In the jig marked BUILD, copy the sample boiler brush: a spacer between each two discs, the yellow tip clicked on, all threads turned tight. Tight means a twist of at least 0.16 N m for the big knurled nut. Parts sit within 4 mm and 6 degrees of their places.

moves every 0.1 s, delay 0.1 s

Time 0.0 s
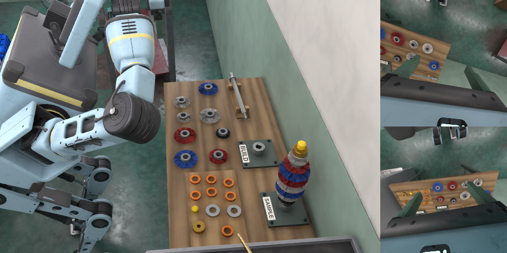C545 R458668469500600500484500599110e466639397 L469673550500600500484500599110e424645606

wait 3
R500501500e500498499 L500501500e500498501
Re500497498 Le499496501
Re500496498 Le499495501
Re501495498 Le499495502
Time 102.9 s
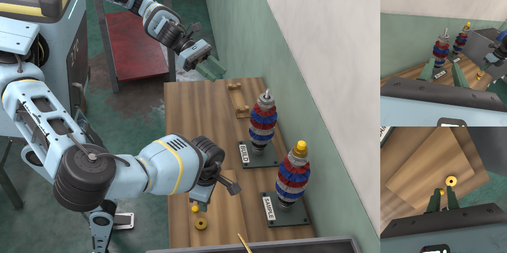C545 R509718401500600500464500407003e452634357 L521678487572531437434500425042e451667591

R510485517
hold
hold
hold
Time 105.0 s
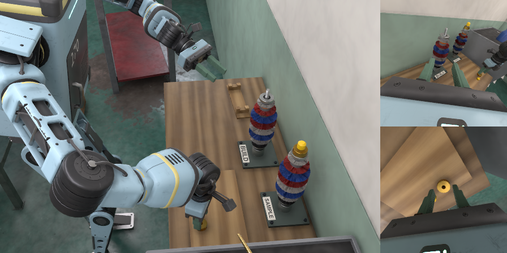C545 R503734392500600500464500407044e448641356 L521678487572531437434500425042e451667591

R500512500
R500507500
hold
hold
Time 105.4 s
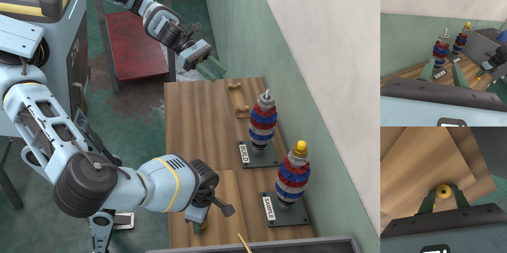C545 R503739392500600500464500407044e448643356 L521678487572531437434500425042e451667591

R500500500499500500460
R500500500499500500460
R500500500500500500464
hold
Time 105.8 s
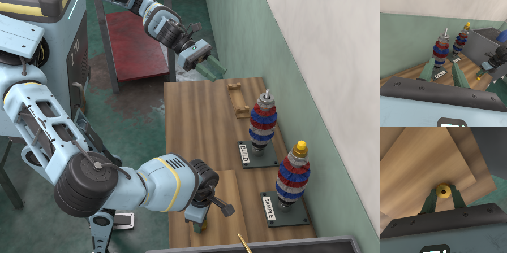C545 R503739392500600500464500407034e449643357 L521678487572531437434500425042e451667591

R500499500
R500494500
R501486501e500490497
R504474506
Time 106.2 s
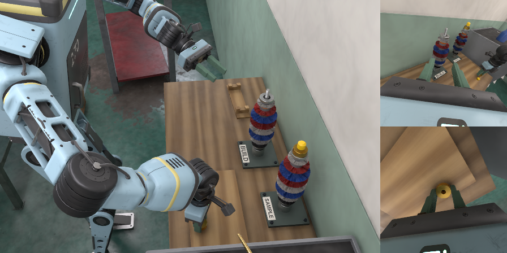C545 R503736392500600500464500407034e448641356 L521678487572531437434500425042e451667591

R508465512
R514462522
R518463529
R521464534
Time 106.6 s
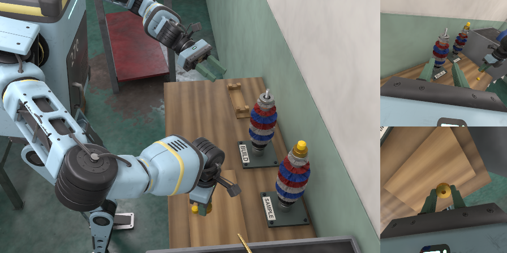C545 R508721400500600500464500407034e452636357 L521678487572531437434500425042e451667591

R521464534
R521464534
R521465533e523486521
R521464533e523484523
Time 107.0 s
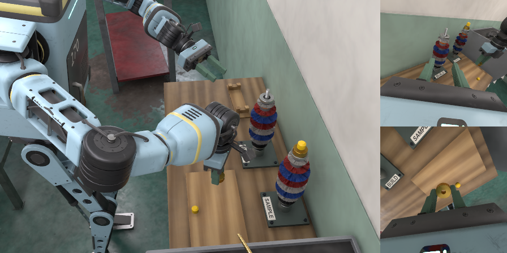C545 R518705415500600500464500407034e462631366 L521678487572531437434500425042e451667591

R521464533e521485525
R521464533501500500500
R520465533
R520465534
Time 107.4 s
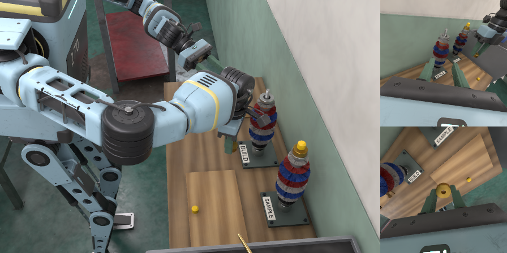C545 R527690429500600500464500407034e471625377 L521678487572531437434500425042e451667591

R521464534
R521464533
R521464533
R522468535e514482543
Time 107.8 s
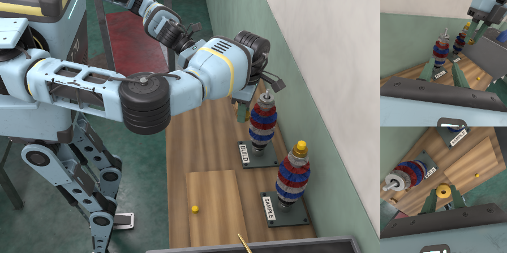C545 R536674443500600500464500407034e478619392 L521678487572531437434500425042e451667591

R523472537
R523481537
R522489536
R517496527
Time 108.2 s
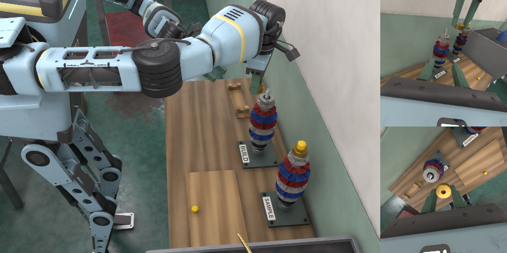C545 R545666459500600500464500407034e482615415 L521678487572531438434500425042e451667591

R511499517
R505500506
hold
hold
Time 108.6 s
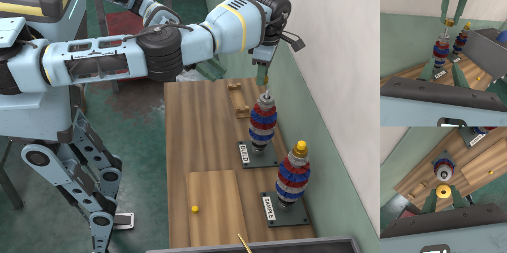C545 R548665464500600500464500407034e482615424 L521678487572531437434500425042e451667591

hold
R505503497
R509506493
R510509492
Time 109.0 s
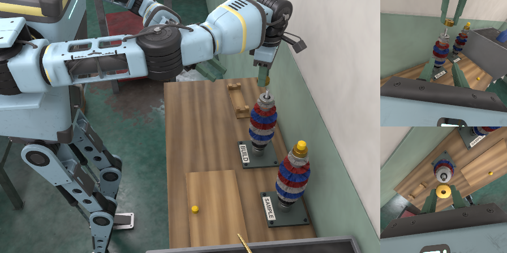C545 R550667462500600500464500407034e482616426 L521678487572531437434500425042e451667591

R509510493
R505511496
R502512499
R500512500
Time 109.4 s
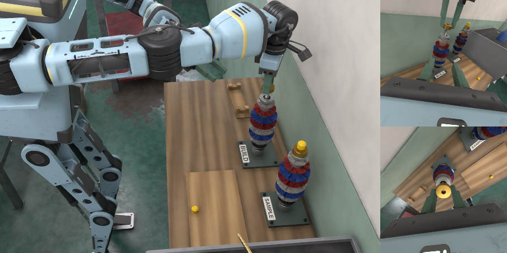C545 R553671460500600500464500407034e482618429 L521678487572531437434500425042e451667591

R500512500
R500511499
R500510500
R500506500
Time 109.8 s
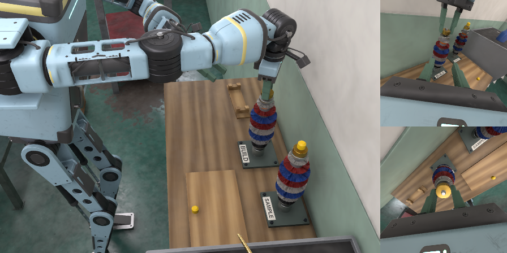C545 R553676460500600500464500407034e482621429 L521678487572531437434500425042e451667591

hold
hold
hold
R500505499500514500500
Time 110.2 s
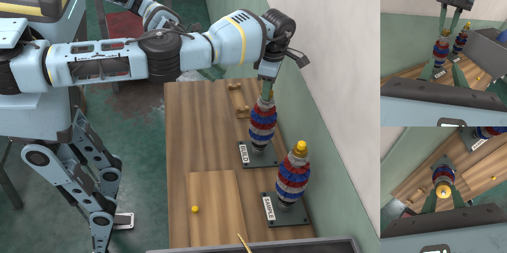C545 R553676461501600500464500407034e482621429 L520678487572531437434500425042e451667591

R500505499500529500500
R500505499500541501500
R500505500500549501500
R500505500500553501500e500499502
